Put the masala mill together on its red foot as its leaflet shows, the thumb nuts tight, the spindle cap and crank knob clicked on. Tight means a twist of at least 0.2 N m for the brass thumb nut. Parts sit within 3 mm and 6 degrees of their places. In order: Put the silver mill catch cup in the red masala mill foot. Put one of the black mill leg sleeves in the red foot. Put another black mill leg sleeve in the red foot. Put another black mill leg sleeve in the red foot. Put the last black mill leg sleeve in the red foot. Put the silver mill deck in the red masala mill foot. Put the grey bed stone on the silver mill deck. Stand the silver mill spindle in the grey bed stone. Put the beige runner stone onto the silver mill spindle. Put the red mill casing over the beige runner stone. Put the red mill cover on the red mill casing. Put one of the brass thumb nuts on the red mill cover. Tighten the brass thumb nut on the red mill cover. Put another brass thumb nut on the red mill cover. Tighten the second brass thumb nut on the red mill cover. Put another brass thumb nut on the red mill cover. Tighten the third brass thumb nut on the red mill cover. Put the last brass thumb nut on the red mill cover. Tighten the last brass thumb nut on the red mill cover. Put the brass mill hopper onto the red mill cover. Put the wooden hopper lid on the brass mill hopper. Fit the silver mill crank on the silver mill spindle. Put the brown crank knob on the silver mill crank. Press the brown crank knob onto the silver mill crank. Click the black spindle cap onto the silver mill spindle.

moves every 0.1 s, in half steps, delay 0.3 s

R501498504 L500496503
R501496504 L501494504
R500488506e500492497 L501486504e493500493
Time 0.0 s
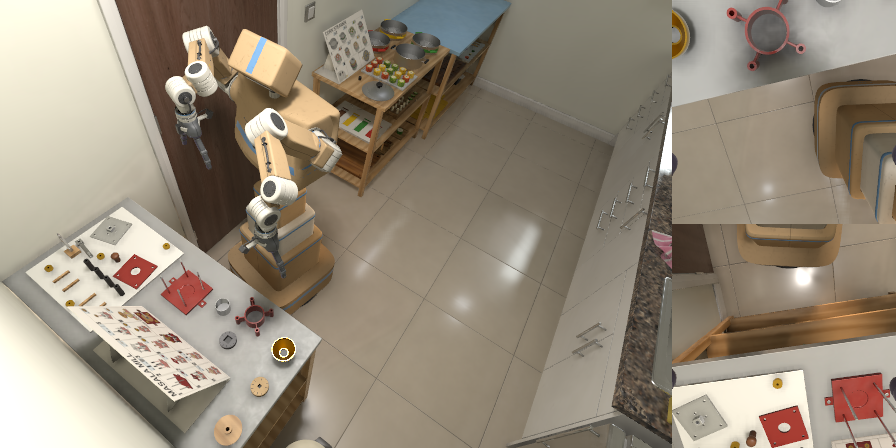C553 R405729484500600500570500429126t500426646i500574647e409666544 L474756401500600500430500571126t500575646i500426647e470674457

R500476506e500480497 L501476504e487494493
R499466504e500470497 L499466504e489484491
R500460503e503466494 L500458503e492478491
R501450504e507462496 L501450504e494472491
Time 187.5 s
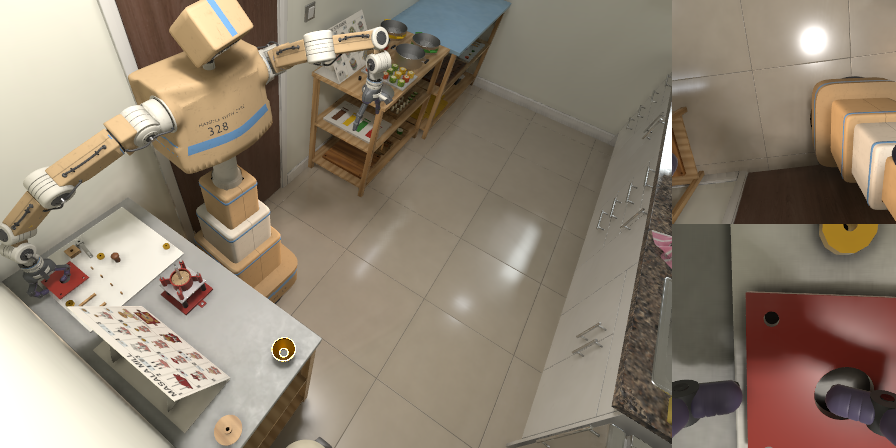C553 R286822401500600500557500582045t500469630i500530631e323713424 L554728549500600500436500423126t500575646i500426647e503654536

R525476540
R515486527
R504494510
hold
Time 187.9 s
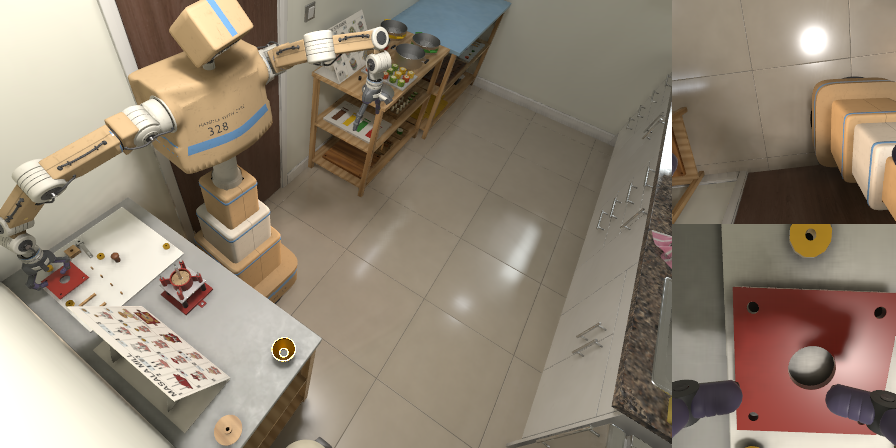C553 R289814405499600500557501582045t500469630i500530631e324701419 L554728549500600500436500423126t500575646i500426647e503654536

hold
hold
Rt500495506i500505505
Rt500483514i500518514
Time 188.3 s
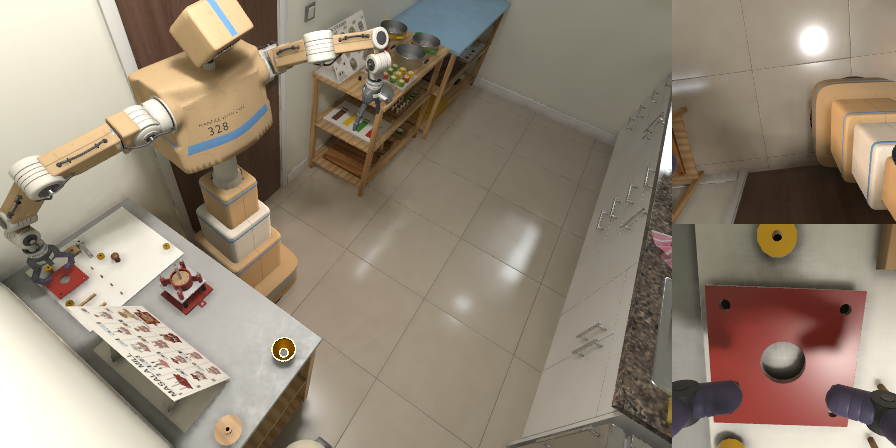C553 R291813408500600500557500582045t500469630i500530631e325698418 L554728549500600500436500423126t500575646i500426647e503654536

Rt500467516i500533516
Rt500467510i500536509
Rt500477502i500524502
Rt500488499i500511499
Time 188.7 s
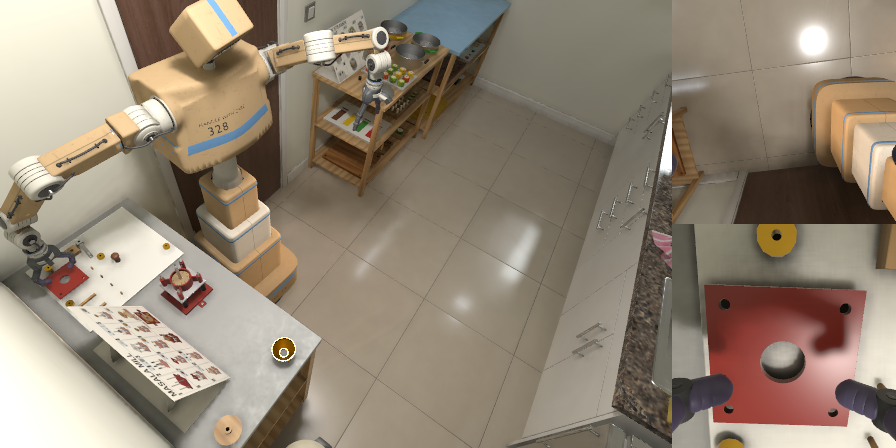C553 R291813408500600500557500582069t500458641i500543641e325698418 L554728549500600500436500423126t500575646i500426647e503654536

Rt500494499
hold
R500500503t500505500i500495500
R500514503t500506501i500494502
R500530503t500504500i500496500
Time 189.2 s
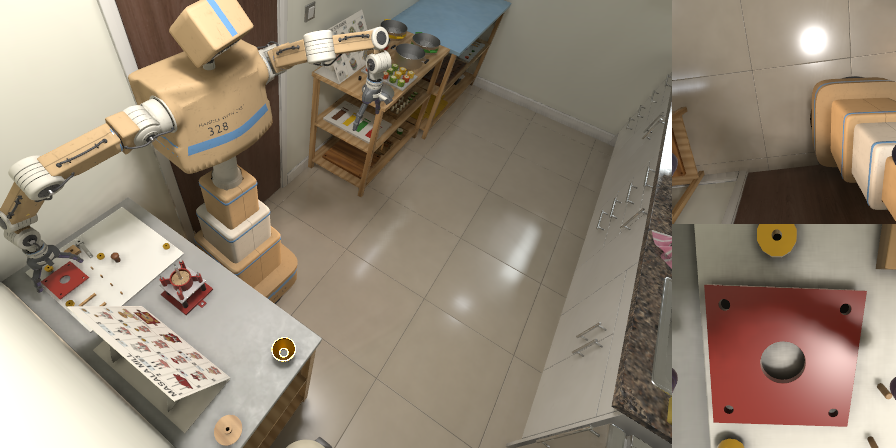C553 R291813408500600500557500582126t500426646i500574646e325698418 L554728549500600500436500423126t500575646i500426647e503654536

R500536503t500503501i500493502
R500532503t500509502i500484503
R500518503t500501500i500498500
Rt500506501i500492501
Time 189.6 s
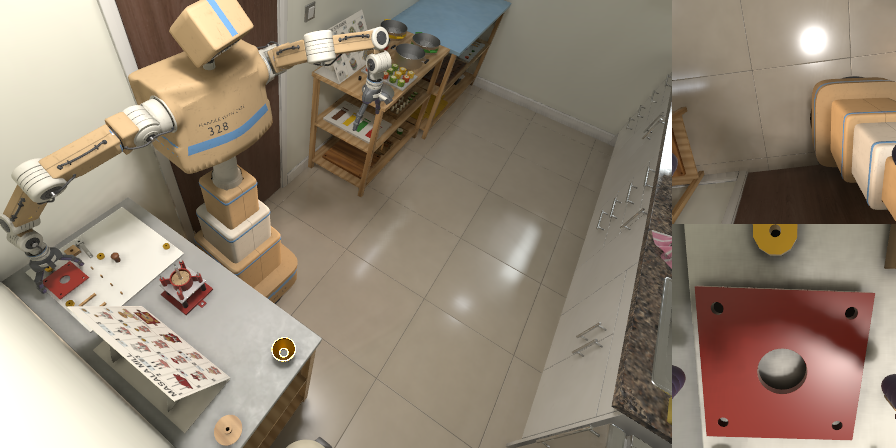C553 R291818408500600501557500582121t500431647i500568647e324701419 L554728549500600500436500423126t500575646i500426647e503654536

Rt500495498i500509497
hold
Rt500500499i500502499
Rt500510501i500487502
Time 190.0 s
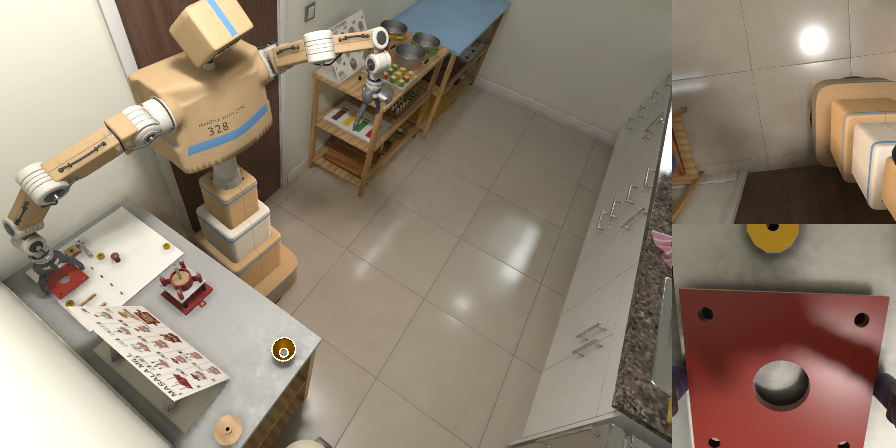C553 R291821408500600500557500582108t500436648i500560649e324706421 L554728549500600500436500423126t500575646i500426647e503654536

Rt500507500i500496500
Rt500503499i500498499
Rt500503500i500496500
Rt500509502i500484502
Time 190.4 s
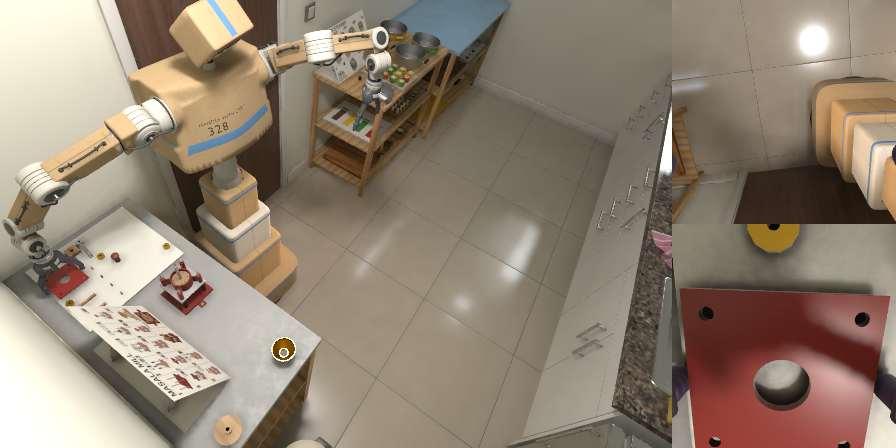C553 R291821408500600500557500582107t500437647i500561648e324706420 L554728549500600500436500423126t500575646i500426647e503654536

Rt500516502i500474502
hold
R499498501t500517501i500474501
hold
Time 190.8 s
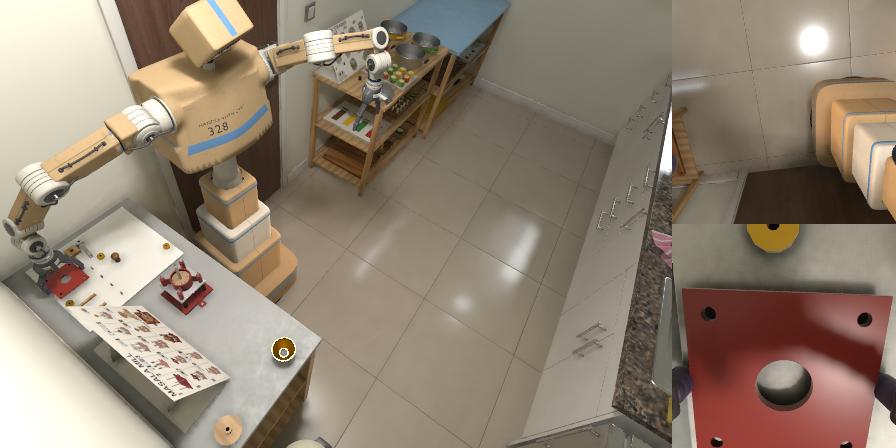C553 R291821408500600500557500582105t500439647i500561647e324706420 L554728549500600500436500423126t500575646i500426647e503654536

hold
Ri500473501
hold
hold
R499498501
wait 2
R500482503
R500462503
R500446503
R499438504
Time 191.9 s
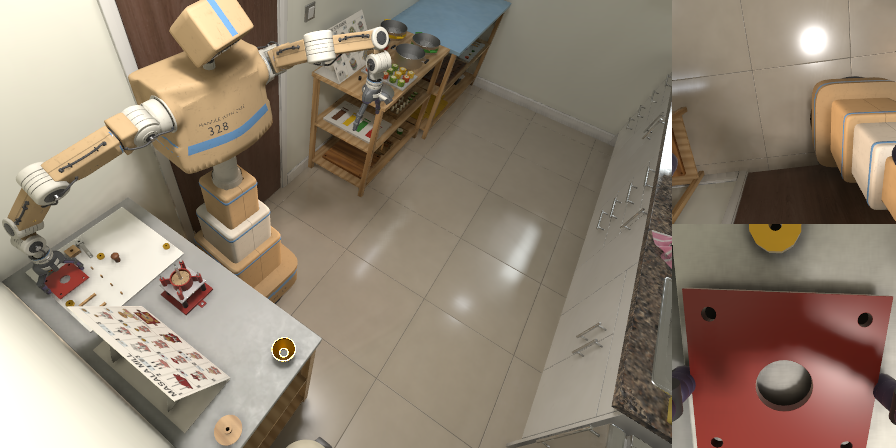C553 R291821408500600500557500582104t500440647i500560647e324706421 L554728549500600500436500423126t500575646i500426647e503654536

R499444504
R500456503
R500476503
R500490503
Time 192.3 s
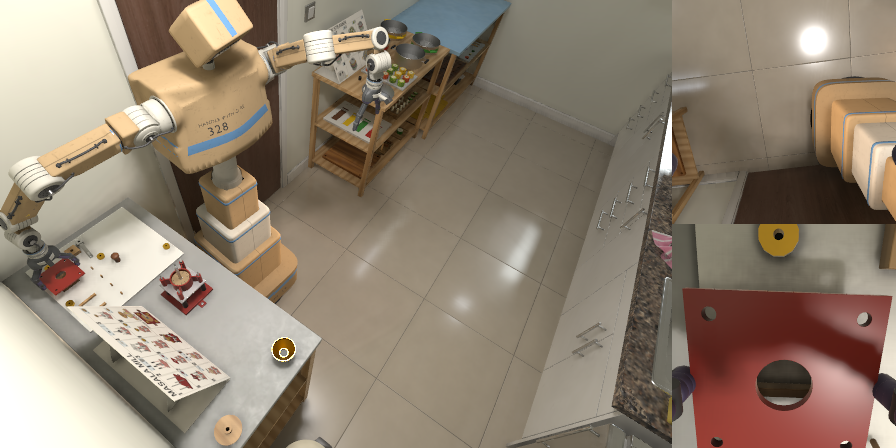C553 R291812408499600500557500582104t500439647i500560647e325697418 L554728549500600500436500423126t500575646i500426647e503654536

hold
hold
hold
B503502496
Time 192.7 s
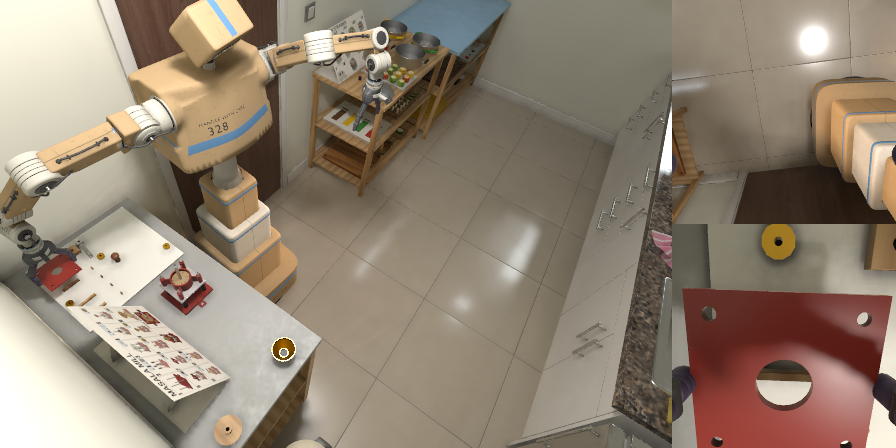C553 R291806408500600500557500582104t500439647i500560647e326693417 L554728549500600500436500423126t500575646i500426647e503654536

B509505490
B516508484
B523512477
B529515470
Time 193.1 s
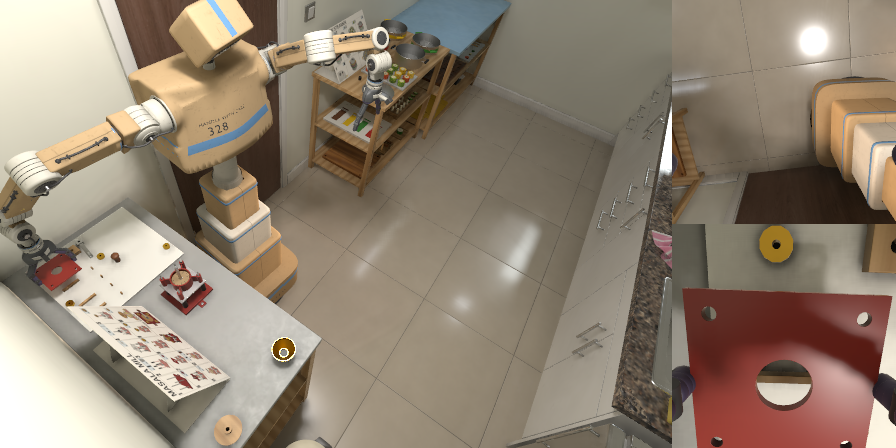C553 R290806409500600500558500582104t500439647i500560647e327693417 L555728548500600500436500423126t500575646i500426647e504654536

B533517465
B538520460
B541521457
B545522454
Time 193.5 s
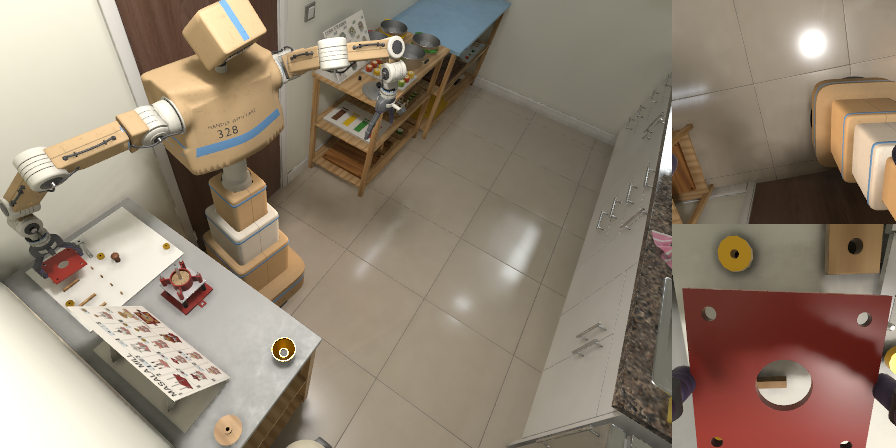C553 R294806416500600500564500577104t500439647i500560647e330692421 L568728534500600500430500429126t500575646i500426647e515654527

B547523452
B548524450
B549525450
B547524452
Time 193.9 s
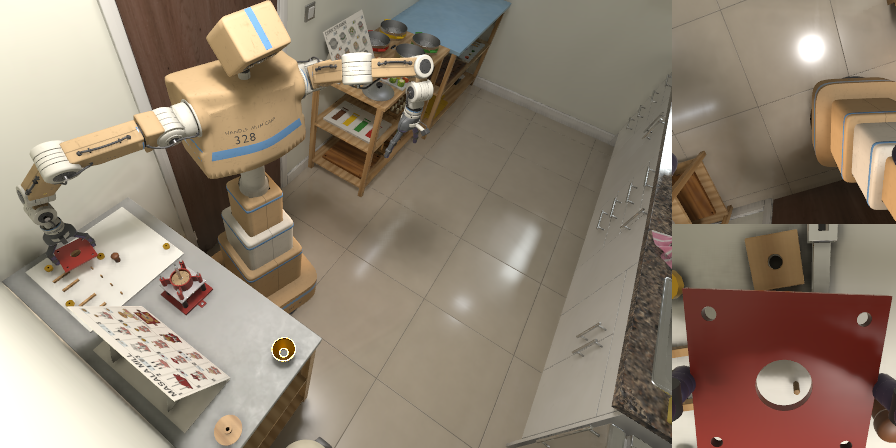C553 R299806428500600500574500568104t500439647i500560647e335693428 L587728508500600500421500439126t500575646i500426647e533654509

B544522454
B541520458
B538519460
B532516466
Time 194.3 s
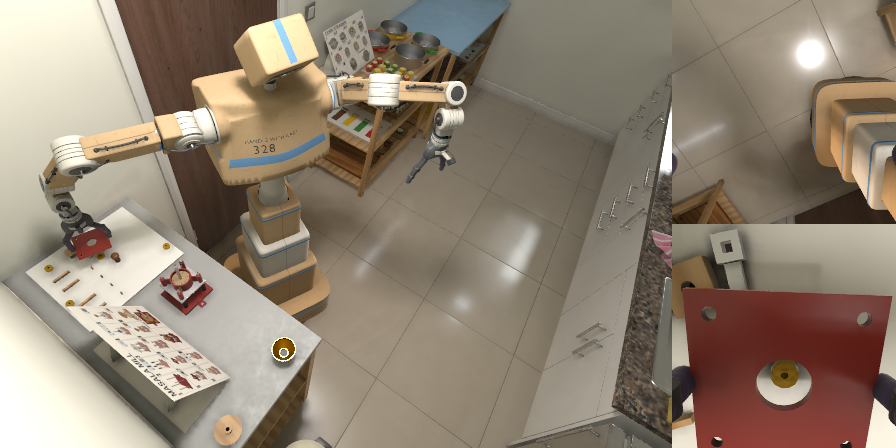C553 R309806440500600500583500556104t500439647i500560647e344693435 L605728476500600500413500451126t500575646i500426647e551654486

B527514472
B522512478
B514508485
B508504491
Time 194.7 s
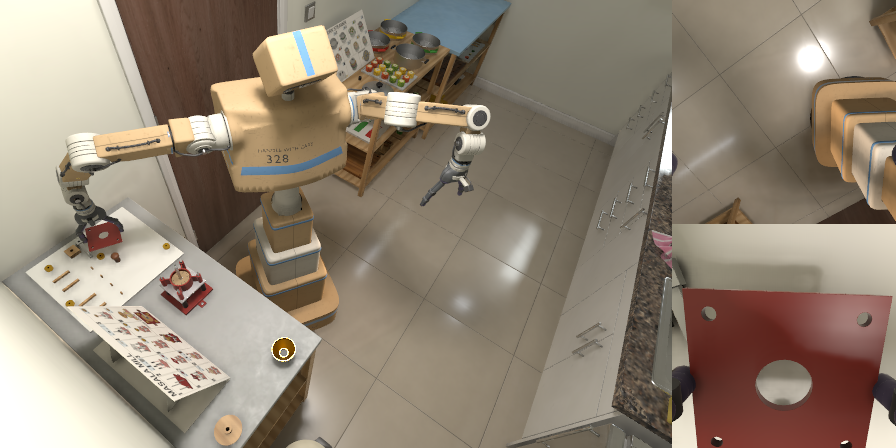C553 R316806449500600500589500546104t500439647i500560647e350693440 L614728451500600500408500461126t500575646i500426647e562654465

hold
hold
hold
hold
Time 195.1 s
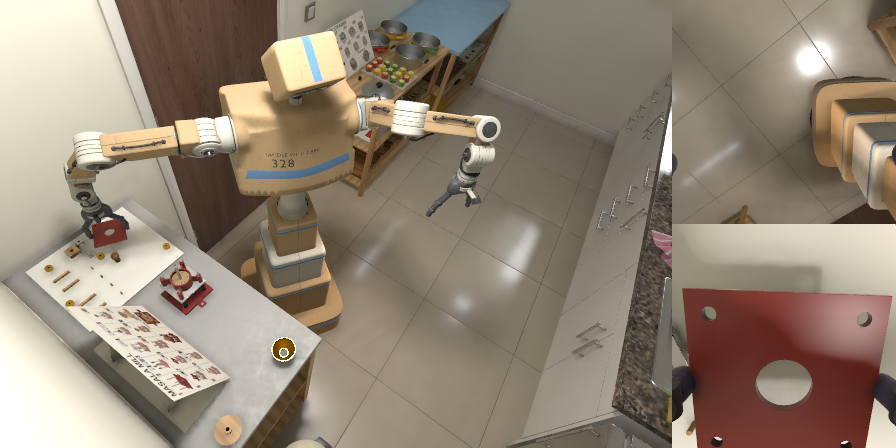C553 R319806452500600500591500542104t500439647i500560647e354693442 L617728442500600500406500465126t500575646i500426647e566654456

hold
hold
hold
hold
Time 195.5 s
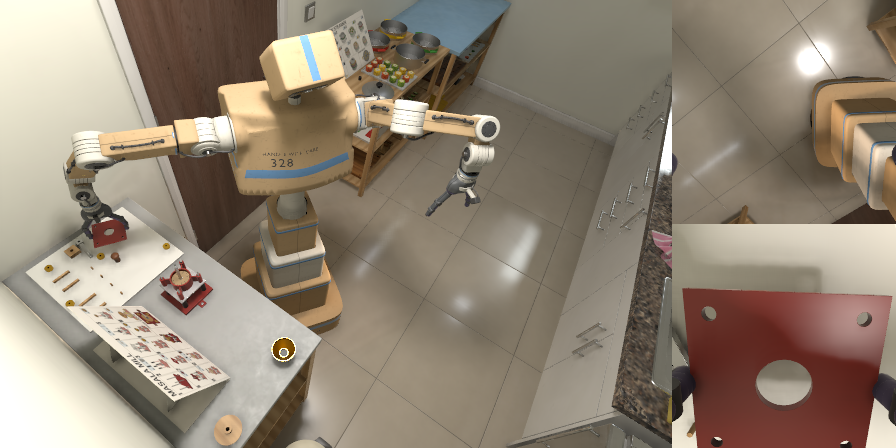C553 R318806452500600500591500542104t500439647i500560647e354693442 L617728442500600500406500465126t500575646i500426647e566654456

hold
hold
R519486490500498500500
R540474478500494500500
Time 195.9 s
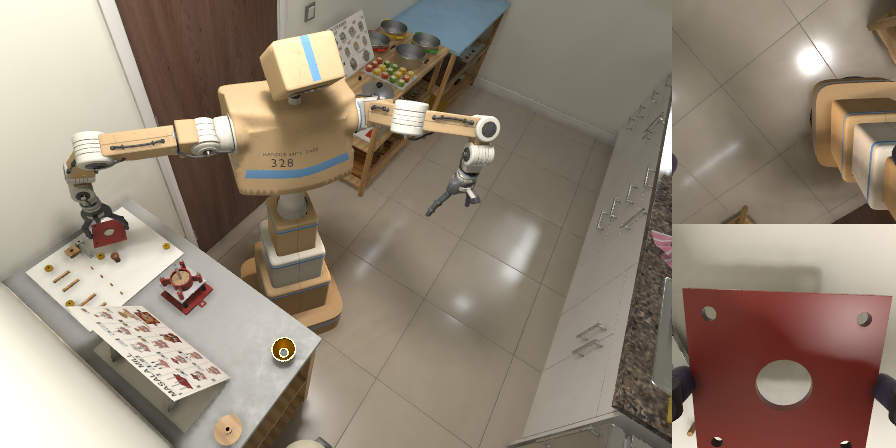C553 R318806452500600500591500542104t500439647i500560647e354693442 L617728442500600500406500465126t500575646i500426647e566654456

R560464467500490500500
R573458460500488500500
R580454456500486500500
R583452453500484497500
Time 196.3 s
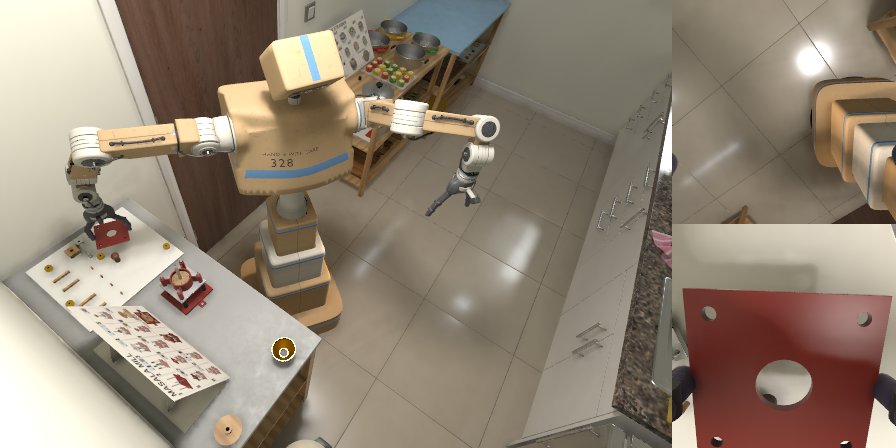C553 R324803448500600500589500545104t500439647i500560647e355688439 L617728442500600500406500465126t500575646i500426647e566654456

R581452454500484497500
R581454454500484500500
R583452453500482500500
R583452453500482497500
